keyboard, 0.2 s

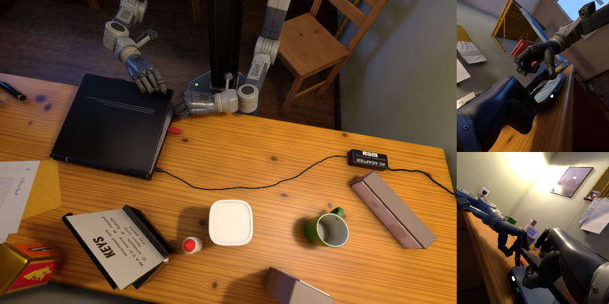R -185 550 426, 44 71 -55, 44 -71 -55, 27, tips 16 17 106, 16 76 108, 6 44 74, -10 40 66, -22 40 59. L -151 598 399, -75 65 -11, 65 76 9, 0, tips 21 -44 80, 17 -49 125, 6 -44 74, -10 -40 66, -22 -39 60. Base. Camera 631, 3 92 39, 100 -3 0

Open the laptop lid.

R> a2 r32 s7 x1 L> index 0 1 0
